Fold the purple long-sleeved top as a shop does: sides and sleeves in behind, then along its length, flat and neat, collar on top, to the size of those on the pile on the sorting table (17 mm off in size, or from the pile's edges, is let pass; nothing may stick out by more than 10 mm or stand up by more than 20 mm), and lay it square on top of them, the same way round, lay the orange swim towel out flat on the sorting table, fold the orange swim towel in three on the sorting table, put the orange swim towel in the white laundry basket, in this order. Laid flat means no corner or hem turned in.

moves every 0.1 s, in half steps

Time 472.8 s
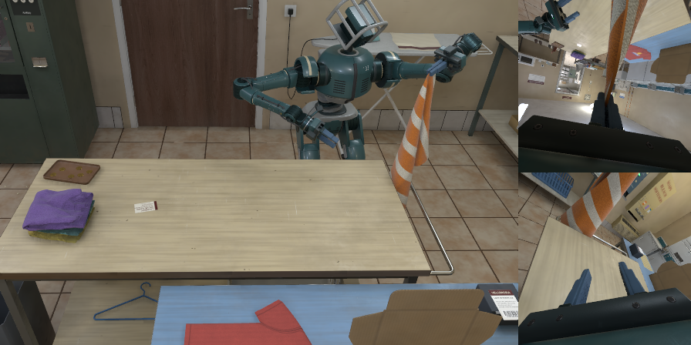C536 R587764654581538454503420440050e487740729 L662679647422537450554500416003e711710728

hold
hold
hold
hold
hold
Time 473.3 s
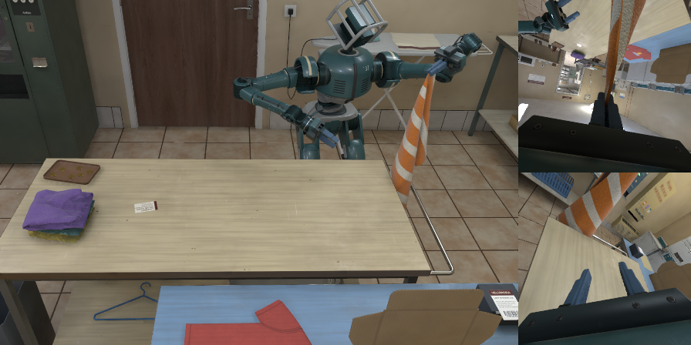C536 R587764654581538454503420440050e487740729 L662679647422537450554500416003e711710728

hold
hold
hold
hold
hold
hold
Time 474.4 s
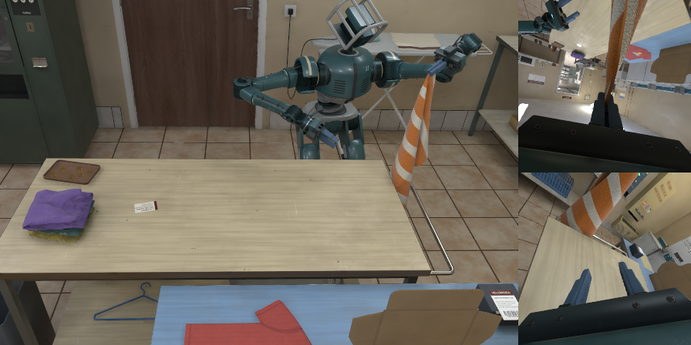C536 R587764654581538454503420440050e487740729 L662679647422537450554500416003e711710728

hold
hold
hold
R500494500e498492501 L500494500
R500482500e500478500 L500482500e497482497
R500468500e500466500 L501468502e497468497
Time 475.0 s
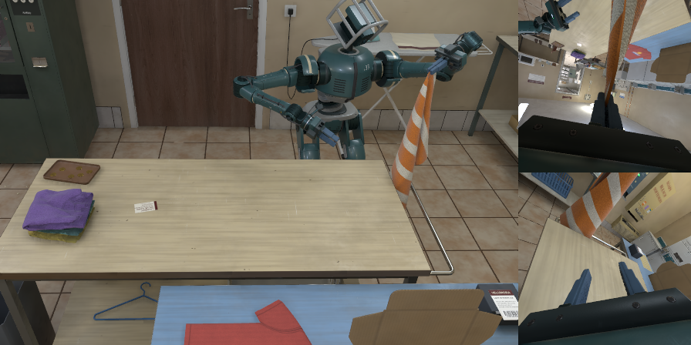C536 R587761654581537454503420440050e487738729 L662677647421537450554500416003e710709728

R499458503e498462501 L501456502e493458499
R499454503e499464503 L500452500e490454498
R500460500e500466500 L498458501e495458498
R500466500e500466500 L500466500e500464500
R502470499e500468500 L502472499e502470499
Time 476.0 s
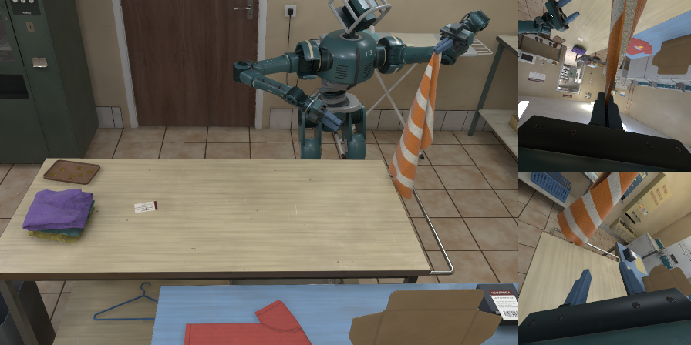C536 R587742654581537454503420440050e487719729 L662657647422537450554500416003e709690728

R500464500e500464500 L500464500e502462499
R500462500e500462500 L501462502e500462500
R500466500e500464500 L501464502e500464500
R500468500e500466500 L500466500e499466498
R500466500e500466500 L500466500e499466498
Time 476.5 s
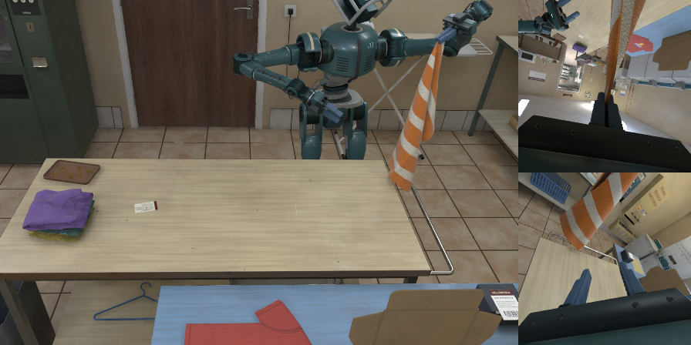C536 R587734654581538454503420440050e487710729 L662648647422537450554500416003e709680728

R500466500e500466500 L500468500e502466499
R500466500e500466500 L500466500e502466499
R500468500e500464500 L500468500e504468498
R500478500e500466500 L498476501e508474499
R500490500
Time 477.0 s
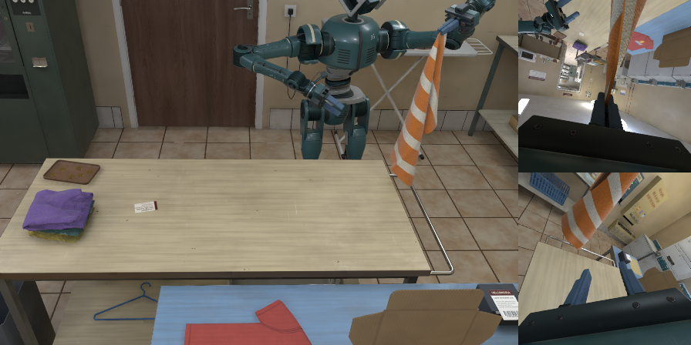C536 R587725654581537454503420440050e487701729 L662640647422537450554500416003e710672728

hold
L500502500500502500500
L500498500
hold
hold
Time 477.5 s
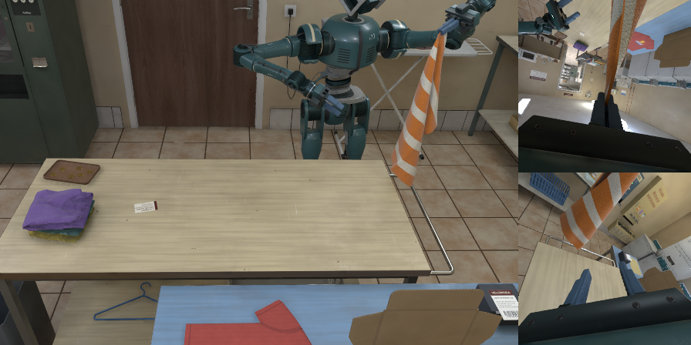C536 R587725654581537454503420440050e487700729 L662640647421537451553500415003e710672728

hold
hold
hold
hold
hold
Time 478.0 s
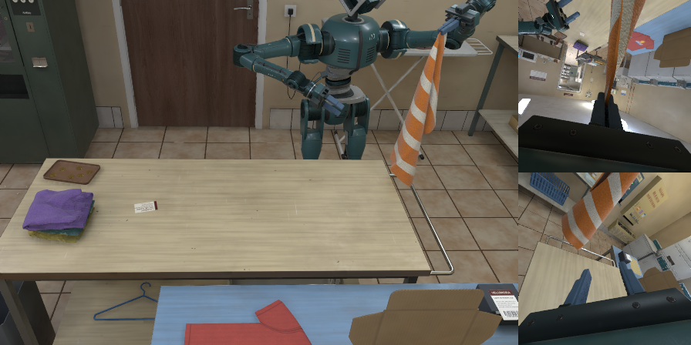C536 R587725654581537454503420440050e487700729 L662640647421537451553500415003e710672728

hold
hold
hold
hold
hold
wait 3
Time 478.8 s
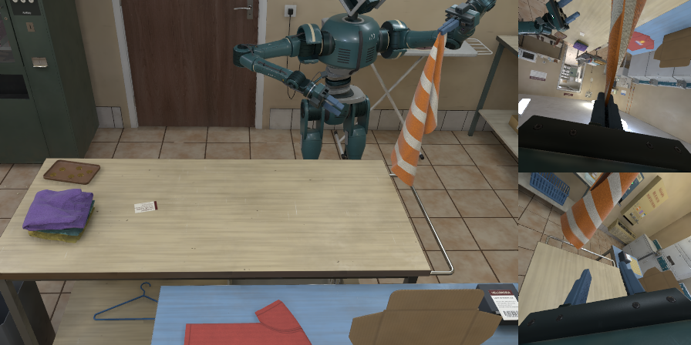C536 R587725654581537454503420440050e487700729 L662640647421537451553500415003e710672728

hold
hold
hold
R501502502501504497510 L497496497500496500500
R502506505504508494500 L495492494500490500500
R505510506506510489500 L491488489497484499500
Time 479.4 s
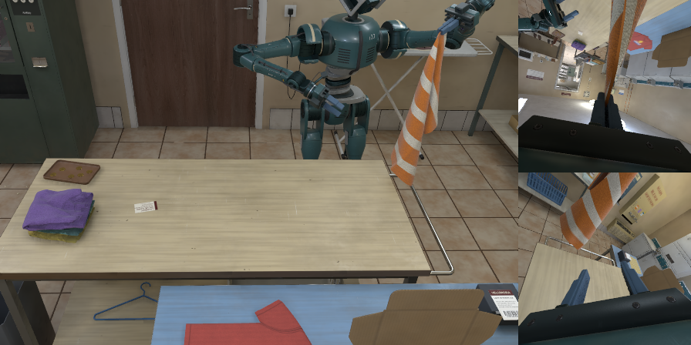C536 R587726654580537453501420440057e487700730 L662640646422537449555501416003e710671728

R508512507507514486500 L491486484497482499500
R508514507507514486500 L490486483498480501500
R509510509507514486500 L490486483498480501500
R508512507508514488500 L491488484498480501500
R510510507507514486500 L492488486498482501500
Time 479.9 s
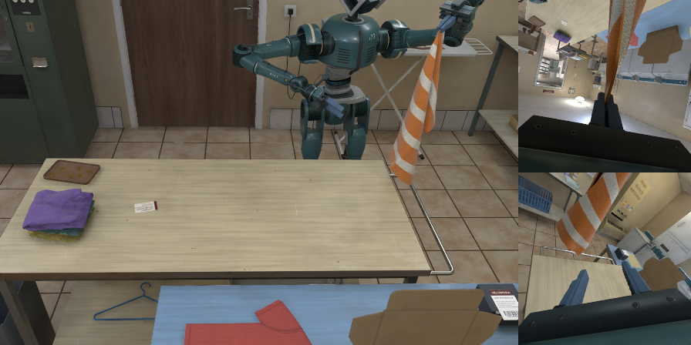C536 R589729656578530445483425436060e487701731 L659636642433537435569499428003e710669729

R511512506507514486500 L492488486498482501500
R511514506507514486500e503544503 L491488484498480501500
R512512503507516486500e505550502 L490488483498478501500
R512514503508518483500e509550500 L490488483496476502500
R512512503508516483500 L490488483498476501500
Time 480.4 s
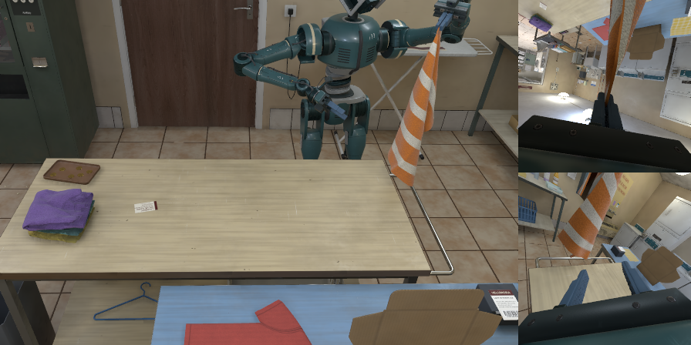C536 R593732658573524436465433435060e488712731 L656633638446535423581499442003e708666729

R514514502508516483500 L491490484498478501500
R515514500508516483500 L491490484498478501500
R515514500509516485500 L490494483498478501500
R515514500509516485500 L490492483498478501500
R515514500506516484500 L491492484498478501500
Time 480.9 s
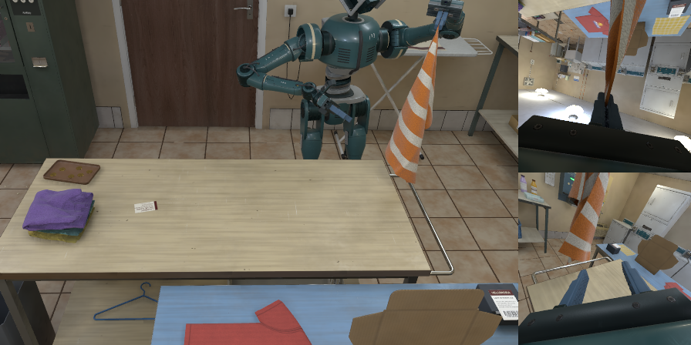C536 R597736658567519428447444436060e492725730 L654631633462534414591499459003e704661729

R517514499506516484500 L491494484498478501500
R519514498509516485500 L491494484498478501500
R521516497509516485500 L491494484498478501500
R521516497509514485500 L492494486498478501500
R523516496509514485500 L492496486498478501500
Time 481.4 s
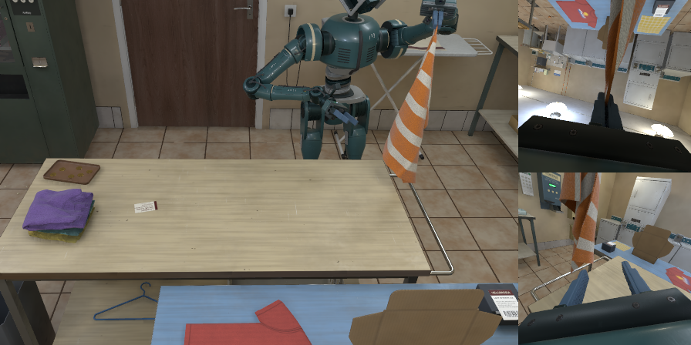C536 R602740658558515420431457442060e501740730 L651630629479532408597499478003e698657729

R524514496507516486500 L492494486498478501500
R525516497507516486500 L491494484497478499500
R525516497509516485500 L493496484497478499500
R526516495509516485500 L492496486498478501500
R528516494508516483500 L492496486498476501500
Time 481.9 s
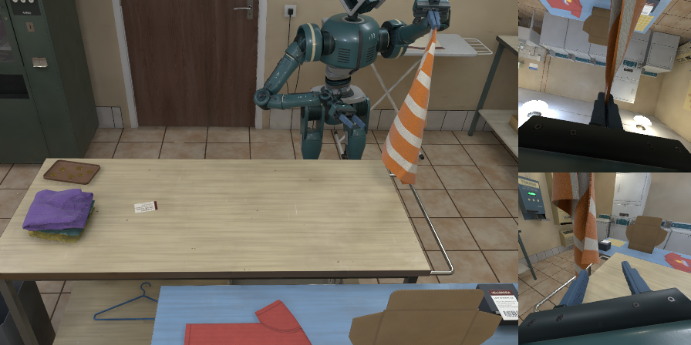C536 R608744657549514414420469449060e515754731 L650629625496531405600499495003e688653728

R528516494506516484500 L492498486498476501500
R530514493509514485500 L490498487498478501500
R528514494508514488500 L491498489498480501500
R524510494506512489500 L494498492498484501500
R516510497503508492500 L497500493500488500500
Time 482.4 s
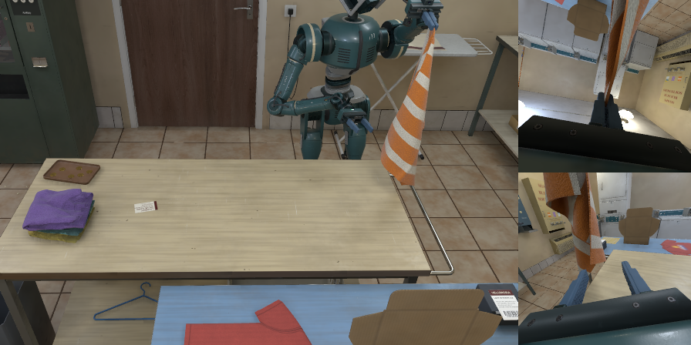C536 R616748655538514409410484460060e530765734 L647628622515529406599500515003e675651726

hold
hold
hold
hold
hold
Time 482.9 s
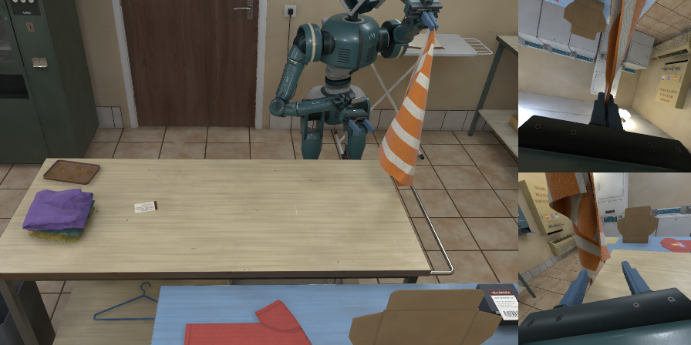C536 R617748655537514408409486461060e532765734 L647628621517530406598500518003e673651726

hold
hold
hold
hold
hold
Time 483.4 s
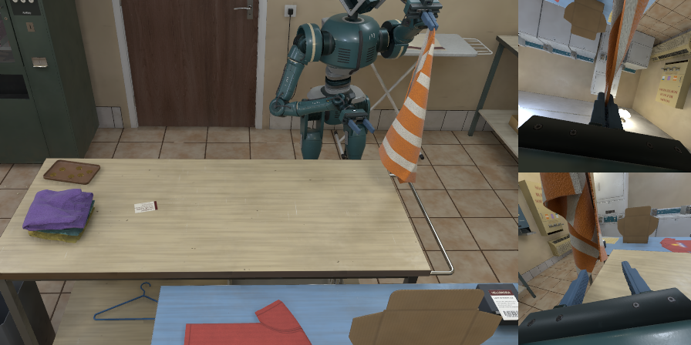C536 R617748655537514408409486461060e532765734 L647628621517530406598500518003e673651726

hold
hold
hold
hold
hold
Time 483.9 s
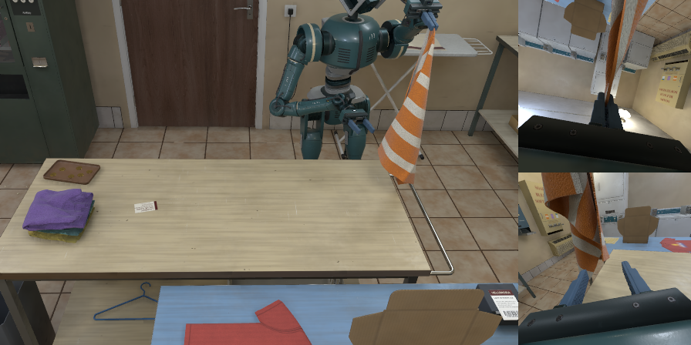C536 R617748655537514408409486461060e532765734 L647628621517530406598500518003e673651726

hold
hold
hold
hold
hold
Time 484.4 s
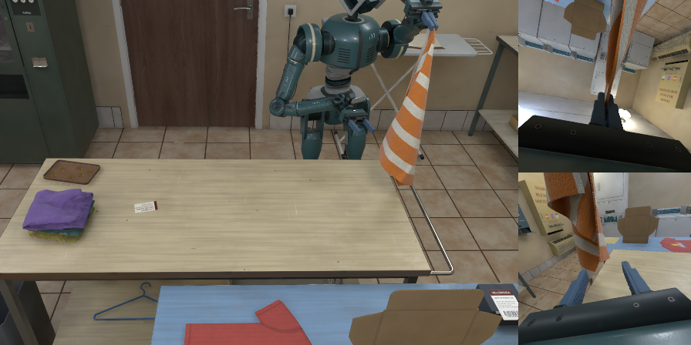C536 R616748655537514408409486461060e532765734 L647628621517530406598500518003e673651726

hold
hold
hold
hold
hold
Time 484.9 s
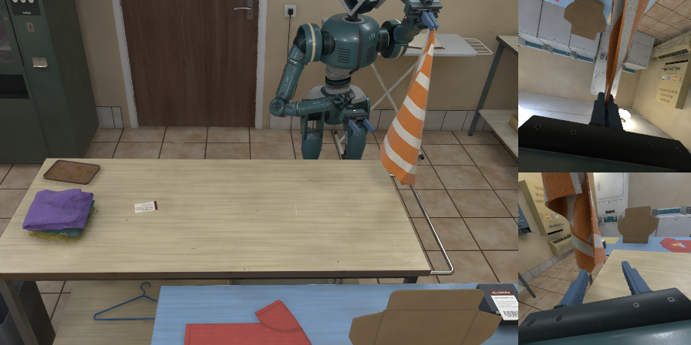C536 R617748655537514408409486461060e532765734 L647628621517530406598500518003e673651726

hold
hold
hold
hold
hold
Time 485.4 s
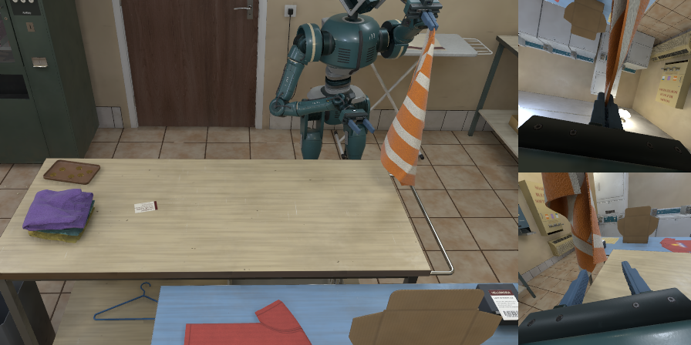C536 R617748655537514408409486461060e532765734 L647628621517530406598500518003e673651726

hold
hold
hold
hold
hold
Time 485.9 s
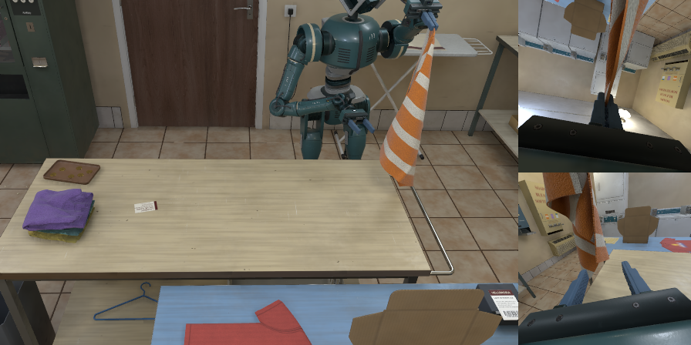C536 R617748655537514408409486461060e532765734 L647628621517530406598500518003e673651726

hold
hold
hold
hold
hold
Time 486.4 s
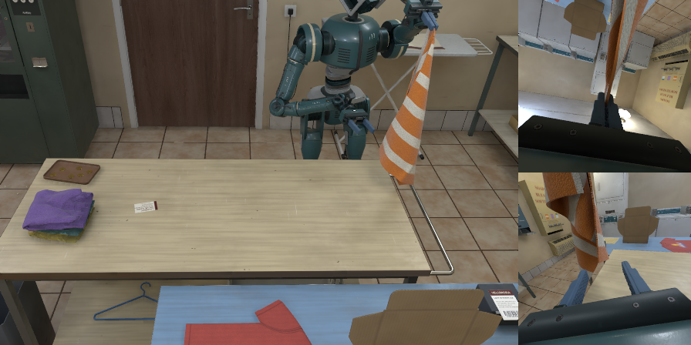C536 R617748655537514408409486461060e532765734 L647628621517530406598500518003e673651726

hold
hold
hold
hold
hold
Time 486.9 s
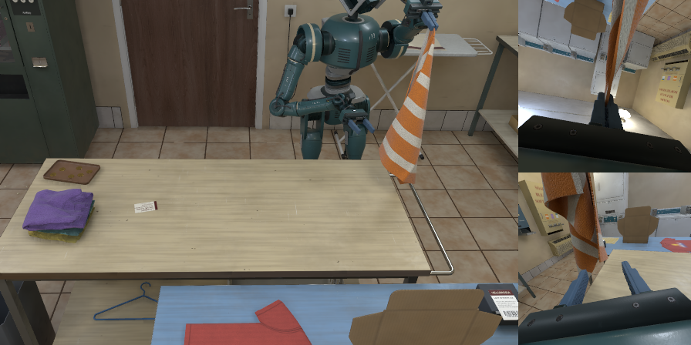C536 R617748655537514408409486461060e532765734 L647628621517530406598500518003e673651726

hold
hold
hold
hold
hold
